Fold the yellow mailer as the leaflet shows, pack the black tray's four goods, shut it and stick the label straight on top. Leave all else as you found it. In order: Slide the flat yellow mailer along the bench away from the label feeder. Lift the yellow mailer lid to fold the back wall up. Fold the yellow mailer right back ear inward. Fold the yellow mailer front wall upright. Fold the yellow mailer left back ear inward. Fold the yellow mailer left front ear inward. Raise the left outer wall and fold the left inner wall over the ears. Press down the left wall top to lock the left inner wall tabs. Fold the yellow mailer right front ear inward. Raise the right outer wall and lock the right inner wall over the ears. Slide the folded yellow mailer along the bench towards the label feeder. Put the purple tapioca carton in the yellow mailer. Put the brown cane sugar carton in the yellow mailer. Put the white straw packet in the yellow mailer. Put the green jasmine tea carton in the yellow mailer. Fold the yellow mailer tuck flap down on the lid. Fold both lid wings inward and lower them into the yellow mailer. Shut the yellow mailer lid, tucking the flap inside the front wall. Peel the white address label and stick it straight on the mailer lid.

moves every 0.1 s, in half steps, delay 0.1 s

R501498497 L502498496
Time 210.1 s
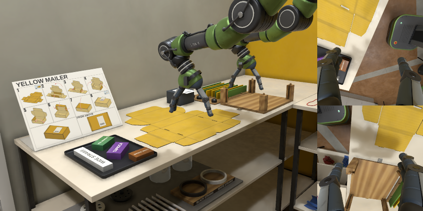C517 R598592627500600500413500549126t500425646i512574647m488574647e628512565 L521588525500600500587500451126t500575645i512426647m488426647e560505472

B502500495
B508499481
B515498463
B522496447
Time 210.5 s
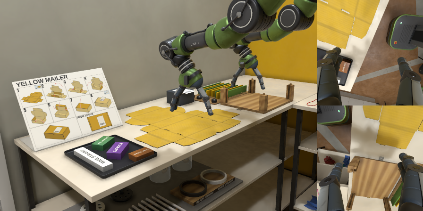C517 R602591629500600500415500552126t500425646i512574647m488574647e628512567 L522588529500600500585500448126t500575645i512426647m488426647e559505474

B526495437
B528495433
B527495435
B523496444
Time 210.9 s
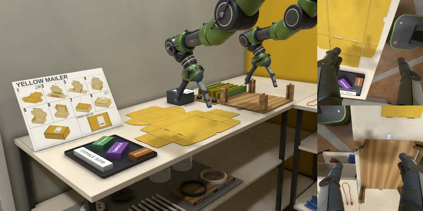C517 R623592642500600500425500567126t500425646i512574647m488574647e638511575 L527589558500600499575499433126t500575645i512426647m488426647e555504495

B516497459
B508499478
hold
L499496491
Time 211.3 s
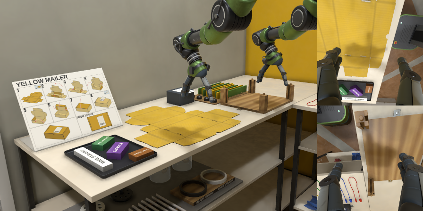C517 R638592648500600500433500574126t500425646i512574647m488574647e647512579 L533588574500600499567500426126t500575645i512426647m488426647e554505510

hold
R499498498
hold
hold
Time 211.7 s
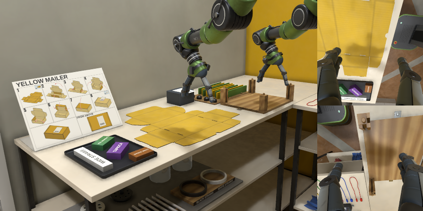C517 R637592646500600500432500574126t500425646i512574647m488574647e647512579 L533588572500600500568500426126t500575645i512426647m488426647e554505510

hold
hold
hold
hold
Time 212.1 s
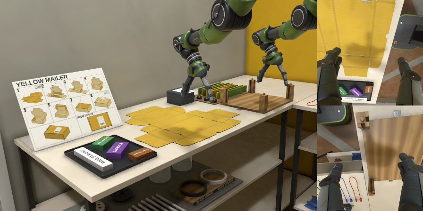C517 R637592647500600500433500574126t500425646i512574647m488574647e647512579 L533588573500600500568500426126t500575645i512426647m488426647e554505511

Lt500505498i500495498m500495498
Lt500515492i500485492m500485492
Lt500523485i500477486m500477486
Lt500522483i500477484m500477484
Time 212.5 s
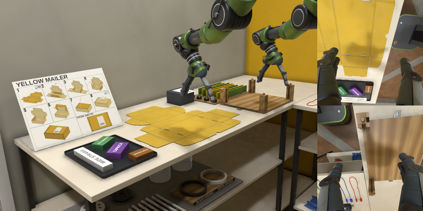C517 R637592647500600500433500574126t500425646i512574647m488574647e647512579 L533588573500600500568500426126t500584641i512418643m488418643e554505511

Lt500515488i500484488m500484488
hold
hold
hold
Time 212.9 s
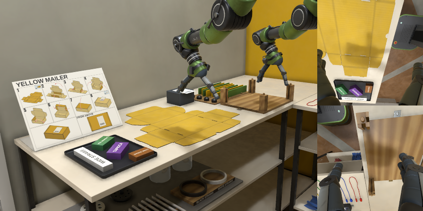C517 R637592647500600500433500574126t500425646i512574647m488574647e647512579 L533588573500600500568500426126t500603627i512398629m488398629e554505511

R471496495504482517500t500505500i500495500m500495500 L496506519514522503500t500494504i500506504m500506504
R440494491504462533500t500512500i500488500m500488500 L492514539526542507500
R415490483509446547500 L490516554535562511500i500506503m500506503
R406484475509438551500t500511499i500490499m500490499 L491514556537572514500t500499500i500501500m500501500
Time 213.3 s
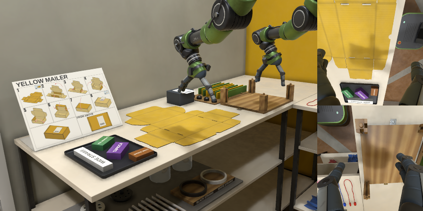C517 R632592647491600501426493566115t500433646i512565647m488565647e647513577 L532590577499600507558506419126t500598631i512403632m488403632e554504511

R404480469512436552500t500511499i500489499m500489499 L493510552536576515500t500494504i500504503m500504503
R403478467513434553500t500511500i500489500m500489500 L496506545531578516500t500498502i500502501m500502501
R405478466513434553500t500504501i500497501m500497501 L498502542527580516500t500495503i500505503m500505503
R403478467514434555500t500513501i500490501m500490501 L500500538524582518500t500501500i500501500m500501500
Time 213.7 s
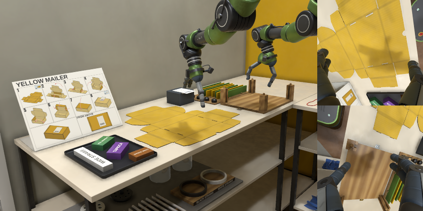C517 R617589642464593498413467537090t500446645i512553647m488553647e647517569 L531591586498597526522526406126t500594633i512407634m488407634e557506511

R403478467516436554500t500503500i500498500m500498500 L502498532519582519500t500501499i500499499m500499499
R402478470516436554500t500512500i500490500m500490500 L503496527515584519500
R401478468519436555500t500499499i500501499m500501499 L504494521510584520500
R401478468519436555500t500497499 L504492517507584522500
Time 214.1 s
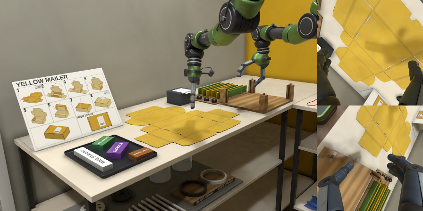C517 R601586638441580488419441504075t500455646i512546647m488546647e648520564 L531591591503593535477535409126t500594633i512407634m488407634e560508509

R403478467519438555500 L503492512503582524500
R403478467519438555500t500497500i500501500m500501500 L503492508499582524500
R402476466519438555500 L500492504496582527500
R401476464519436555500 L497490502491580527500
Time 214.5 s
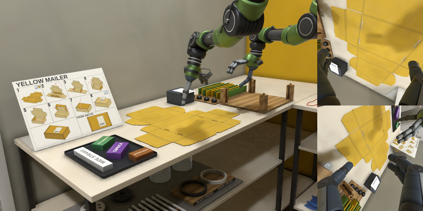C517 R586582633427562472443422474082t500450645i512549646m488549646e647520563 L532590594508594534437531429126t500594633i512407634m488407634e562510507

R398474463520436554500 L494490499488580529500
R398474463520436554500 L492488495486578530500
R395472463522438553500 L488486493483578532500
R400472462522442550500 L486484493483572532500
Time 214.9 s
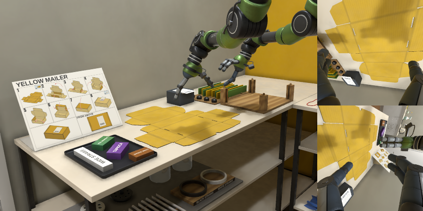C517 R570578627425545452480414452082t500450646i512549647m488549647e643517568 L531589594506597525409516461126t500594633i512407634m488407634e565511505

R426478469517458537500 L488486493486554526500
L494492494
hold
hold
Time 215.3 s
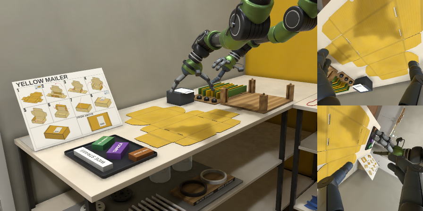C517 R559575623429535439508418444082t500450646i512549647m488549647e637513574 L529588593500599517401502487126t500594633i512407634m488407634e566513504

R501498497501500502500
R501498497
hold
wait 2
R501496494 L500498496
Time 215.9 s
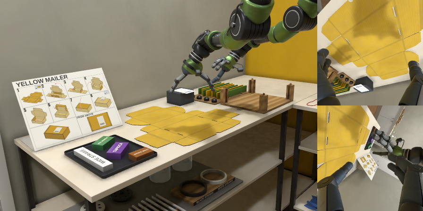C517 R559575623429535439509418444082t500450646i512549647m488549647e637513574 L529588593499599517401501488126t500594633i512407634m488407634e567513503

R500496493 L500496493
hold
hold
hold
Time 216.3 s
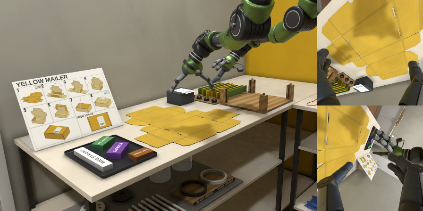C517 R559575623429535439509418444082t500450646i512549647m488549647e637513574 L529587593499599517401501488126t500594633i512407634m488407634e567513503

hold
R501500497 L499502498
R501510497e497508507 L499512498e498510504
R501524497e497524507 L501526497e498526504
R501544497e497540507 L501544497e498542504
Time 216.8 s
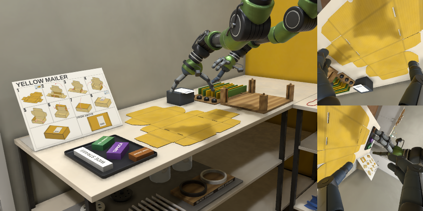C517 R559576623429535439509418444082t500450646i512549647m488549647e637513574 L529588593499599517401501488126t500594633i512407634m488407634e567513503

R501558497e495548508 L501560497e499550506
R501566497e495550510 L501566497e497552507
R501564497e494550509 L501564497e497554507
R500560496e495552508 L501560497e498554504
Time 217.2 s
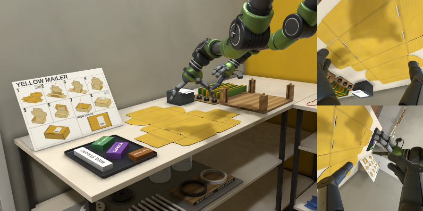C517 R559585623429535438509418444082t500450646i512549647m488549647e637520574 L529597593499599517401501488126t500594633i512407634m488407634e566520503

R500558496e496554505 L501556497e498554504
R500556496e496554505 L501556497e498556504
R501554497e498554504 L501556497e498556504
R501552497e498556504 L499554498e498556504
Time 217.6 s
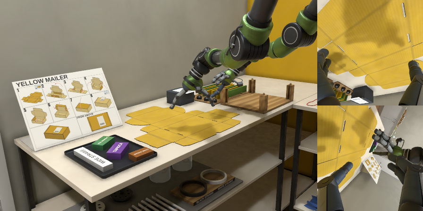C517 R559594622429535438509418444082t500450646i512549647m488549647e637528574 L529606593499599517401501488126t500594633i512407634m488407634e566529504

R501554497e496556505 L499556498e498556504
R501556497e496556505 L499556498e498556504
R501558497e496556505 L500556496e498558501
R501550497e499558503 L500550496e498560501
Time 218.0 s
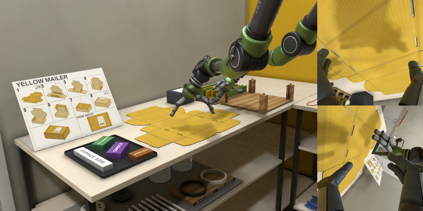C517 R559603623429535438509418444082t500450646i512549647m488549647e637537574 L529615593499599517401501488126t500594633i512407634m488407634e566538504

R501538497e500554500 L500538496e499554498
Re500536500 Le500536500
hold
L501502497
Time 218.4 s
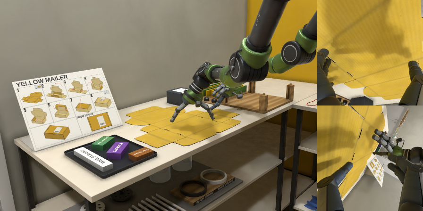C517 R559609623429535439508418444082t500450646i512549647m488549647e637546574 L529621593499599517401501488126t500594633i512407634m488407634e567546503

hold
hold
L501504497
L502532499
L502558499502498499500
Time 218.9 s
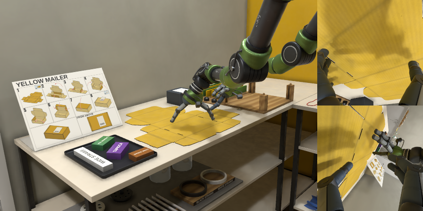C517 R559609623429535439509418444082t500450646i512549647m488549647e637547574 L529622593499599517401501488126t500594633i512407634m488407634e567547503

L502558499
L504538495
L512518482
L526518467
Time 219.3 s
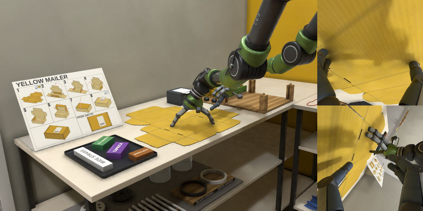C517 R559609622429535439509418443082t500450646i512549647m488549647e637547574 L529628593499598518401501487126t500595632i512407634m488407634e566545506

L540518448
L554518432t500497502
L565516420
L572516413t500496503
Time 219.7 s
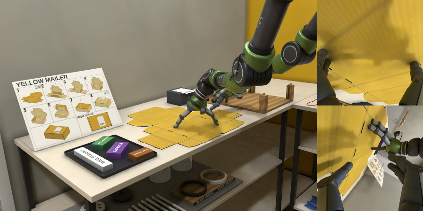C517 R559609623429535439509418444082t500450646i512549647m488549647e637547574 L534628588499598518401502487126t500597631i512406634m488407634e568549499

L575516409i500501501
L575516409497502499500t500495503
L570516412t500497502i500502501m500501501
L567516416t500494504i500505504m500504503
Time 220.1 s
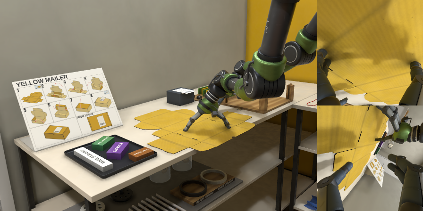C517 R559609622429535439509418444082t500450646i512549647m488549647e637547574 L545628576499598518401501487126t500597631i512405633m488407634e574556486

L561516425t500492506i500508505m500506504
L553516435m500506503
L536516453
L522516467t500492505m500503502
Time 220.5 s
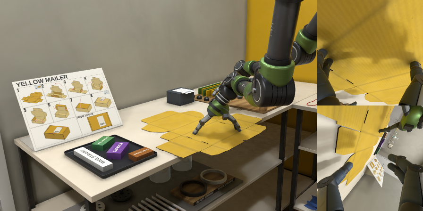C517 R559609622429535439509418444082t500450646i512549647m488549647e637547574 L553628567499598518401502488126t500597631i512406633m488410636e577559474

Lt500490506i500508505m500504502
Lt500489507i500509506m500505503
Li500509505m500504502
Lt500491506i500508505m500503502
R499500498500498500500 L504512488t500492505i500507504m500502501
R488514503500496500500 L502494492t500493504i500505503m500500501
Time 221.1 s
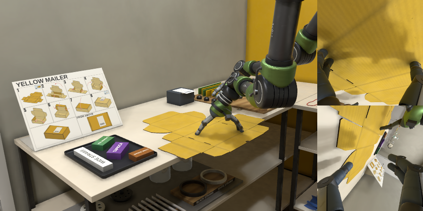C517 R559609623429535439509418444082t500450646i512549647m488549647e637547574 L555628565499598518401502488126t500597631i512406634m488411637e577560472

R479526509501492502500 L501474494t500498501i500502501m500499499
R481526507 L501460494500498500500t500493505i500506504m500503502
L503450493503496501500t500488507i500511506m500510505
L510458479506488501500t500484509i500514507m500514507
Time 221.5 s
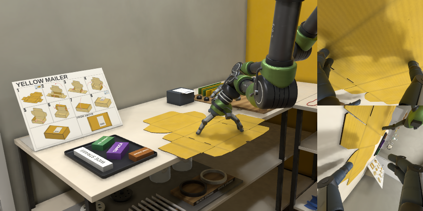C517 R557612624431534436511418444082t500450646i512549647m488549647e634542579 L555625564499599517401502488126t500593633i512409635m488411637e577560471

L517472463507478503500t500500501i500501501m500500501
L522486453508470502500t500502499i500498499m500497499
L522492450508468502500t500496502i500502502m500501501
L523496447508466502500t500501500i500497499m500498500
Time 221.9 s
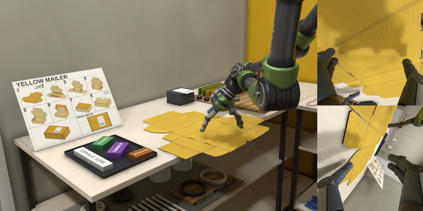C517 R556613624431534436511418444082t500450646i512549647m488549647e633541580 L556620562497598520402501481126t500584639i512417640m488418641e578561467

R499498498 L524496449509466503500t500495503i500502501m500504502
L525498446509466503500t500503499i500499500m500500501
L526496448509466503500t500498502i500503502m500504503
L525496446508466502500t500498502i500502502
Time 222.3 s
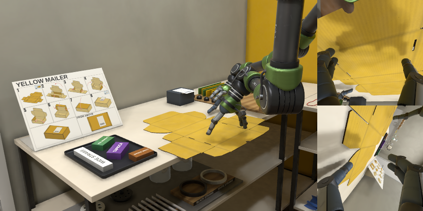C517 R556613624431535436511418444082t500450646i512549647m488549647e633541581 L560619553491597524408501462126t500582641i512416640m488419642e578561460

L525496446508466502500i500503502m500505503
L525496446508466502500t500495503i500503502m500504502
L524500449508466502500t500494503i500504502m500505502
L524514452508468502500i500503503m500504502
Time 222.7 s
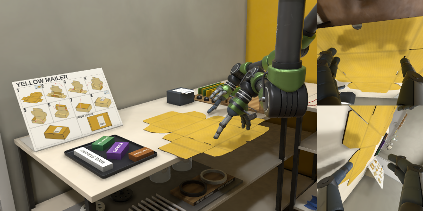C517 R556613624431535436511418444082t500450646i512549647m488549647e633541581 L564619545485595526416502446126t500580643i512419642m488422645e578561454

L520532456507472503500i500503502
L514544470504480502500i500504503
L505546485i500505502
L501546497
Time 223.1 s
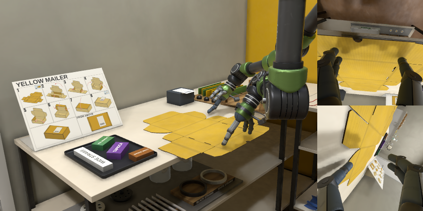C517 R556613624431535436511418444082t500450646i512549647m488549647e633541581 L567622539480594527426503433126t500576645i512422645m488426647e577561450

R497498495 L497544502i500502501
R484500482 L498532501
R468500466 L497518499502500499500
R454502451 Lt500499501
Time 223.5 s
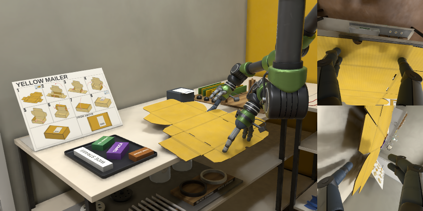C517 R556613624431535436511418444082t500450646i512549647m488549647e632541580 L567628539479594527427503432126t500576645i512426646m488426647e578561452

R448502445
R444502443 L501502497
R447502446 L502496499
R460500459500500500500 L502474499
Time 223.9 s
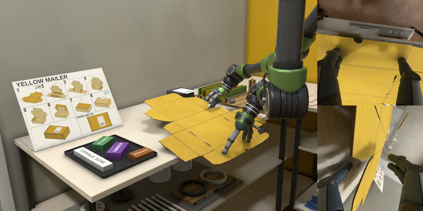C517 R548613616431535436511418444082t500450646i512549647m488549647e630544575 L567630539479594527427503432126t500576645i512426647m488426647e578561452

L497446499503500501500
L473432506509500506500
L445434511519502514500
L415450519528502522500
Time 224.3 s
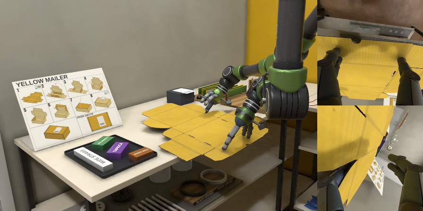C517 R543614612431535436511418444082t500450646i512549647m488549647e629545573 L566624539479593528427504432126t500575646i512426647m488426647e577561450

L395468525534502528500
L382478528539502532500
L380490527539502532500
L396516524534502528500
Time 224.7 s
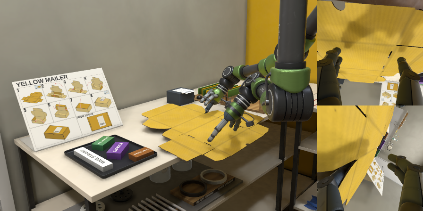C517 R543614611431535436511418444082t500450646i512549647m488549647e629545572 L551618543468585543426506433126t500575646i512426647m488426647e578561445

L418542520528502522500
L449558514
L474556507
L489540502
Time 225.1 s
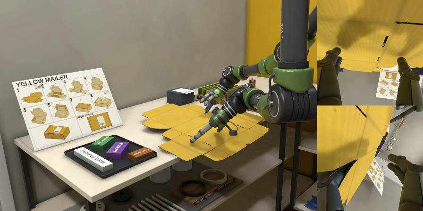C517 R543614611431535436511418444082t500450646i512549647m488549647e629545572 L537621547459572556424507435126t500575646i512426647m488426647e579561443

L496528498501500502500
hold
Lt500499500i500502501
Rt500502500
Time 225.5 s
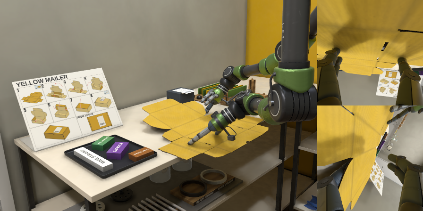C517 R544614611431534436511418444083t500449645i512549647m488549647e629544573 L536624548456570557424505435126t500576645i512425646m488426647e579561445

Li500503501
R499496498501500502500
R502478492499494510500t500503500 Li500504501
R507456481499490520500t500501500i500502500m500502500
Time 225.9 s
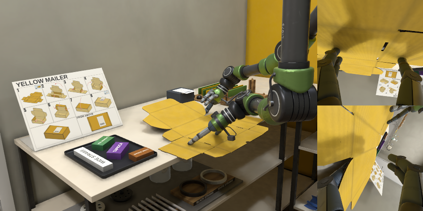C517 R543613611431534436512418444083t500449645i512549647m488549647e629544573 L536624548456570557424505435126t500576645i512424646m488426647e579561445

R517438475496486527500t500501500 Li500504502
R528432470495484529500t500499500i500504500m500504500 Lt500499500i500502500m500501500
R537434469495484529500 Lt500494503i500504502m500505502
R540442470495482529500t500499501i500504500m500504500 Lt500489504i500507503m500508503
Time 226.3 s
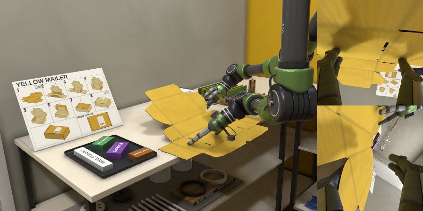C517 R546605608432524431526419447090t500445645i512551647m488551647e632547570 L536624548456570557424505435126t500576644i512425646m488427647e579561445

R543450470494480528500t500500501i500504500m500504500 Lt500485505i500512505m500509503
R545458471494476528500t500499501i500504500m500504500 Lt500488504i500510504m500505501
R550464470494476528500t500500501i500504500m500504500 Lt500492503i500509503m500500499
R552468469494474528500t500499501i500505500m500505500 Lt500494503i500508503m500496499
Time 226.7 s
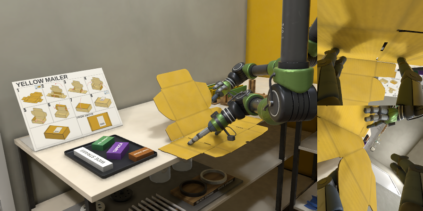C517 R553597604437512423542423453099t500439645i512556647m488556647e637550567 L536624548455570556425505434126t500574645i512423645m488435650e579561445

R553474468493474526500 Lt500496502i500506503m500495499
R553478468495474522500t500499501i500505500m500505500 Lt500497501i500505502m500495499
R552482466495474515500i500504500m500504500 Lt500497501m500497499
R551484465498474511500t500500502i500505500m500505500 Lt500498501i500504501m500497499
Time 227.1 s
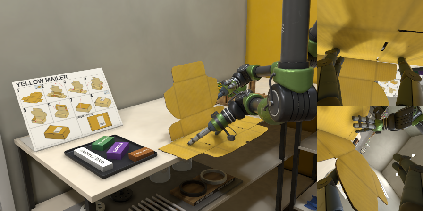C517 R562593599447502415558428461111t500433645i512561647m488561647e639551567 L536624548456570557424505435126t500575645i512424646m488430648e579561445

R551488465497474507500 Li500503501
R550492463498476504500t500501502i500505500m500505500 Lt500498501
R546496461501480497500 L498522497t500497502i500504502m500501500
R542498459505486490500t500501501i500503500m500503500 Lt500493503i500507503m500503501
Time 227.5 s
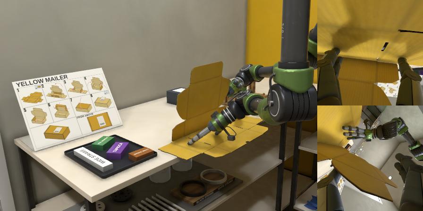C517 R570591593458500409565430470120t500429646i512567647m488567647e641552566 L536624548456570557424505435126t500576645i512424646m488428647e579561445

R537502455508490483500i500502500m500502500 Lm500504501
R533506455510492482500 Li500506502m500502500
R523506466507494486500t500503501 Lt500495502i500505502m500499500
R509504485 Lt500496501
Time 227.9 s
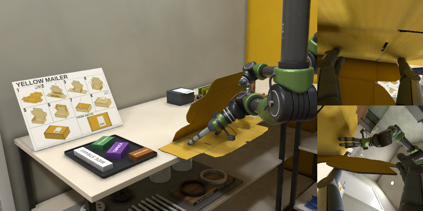C517 R575591588463505407562428471124t500428646i512569647m488569647e644555560 L536624548456570557424505435126t500575646i512424646m488431648e579561445

R485498514496504505500t500505502i500496501m500496501 Lt500497501i500504502m500497499
R464492540491508515500t500510503i500492502m500492502
R449492554488516518500t500519504i500485503m500485503
R440496555491520513500t500520503i500485503m500485503 Lt500497501
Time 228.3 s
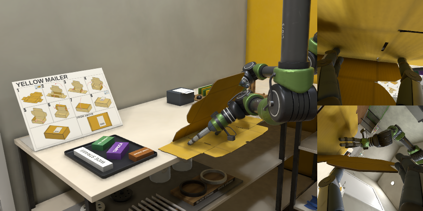C517 R574591589462504408563428470113t500434648i512564648m488564648e644555560 L536624548456569557424505435126t500576645i512424646m488428647e579561445

R435504551496526505500t500522502i500484502m500484502 Lt500496502i500504502m500501501
R432510546501528497500t500515499i500488500m500488500
R427518542503532486500t500513498i500490499m500490499 Lt500497501m500500501
R424522541505534475500t500506498i500495499m500495499 Lt500496502
